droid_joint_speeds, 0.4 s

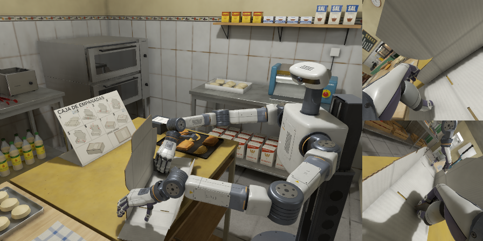R joints 81 8 -73 56 93 -58 -45, 684 76 898, 23 7 -97, 13 99 10, 0, tips 14 34 123, 22 46 124, 4 47 125, -12 47 121, -27 48 109. L joints 85 50 -81 65 80 -41 6, 760 377 917, 25 -4 -97, -95 16 -26, 70, tips 15 -4 124, 21 -89 126, 3 -89 126, -13 -90 121, -28 -91 108. Torso joints 580. Base. Camera 574 1088 1568, 3 -92 -38, -100 -4 1

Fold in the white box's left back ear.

[0.00, 0.00, 0.00, 0.00, 0.00, 0.00, 0.00, 1.00, 0.000, 0.000, 0.000, 0.000, 0.000, 0.000, 0.000, 0.000, 0.000, 0.000, 0.000, 0.000, 0.000, 0.000, 0.000, -0.03, 0.34, -0.02, 0.72, -0.38, -0.06, 0.57, 0.27, 0.000, 0.000, 0.000, 0.000, 0.000, 0.000, 0.000, 0.000, 0.000, 0.000, 0.000, 0.000, 0.000, 0.000, 0.000, 0.001, 0.000, 0.000, 0.000]
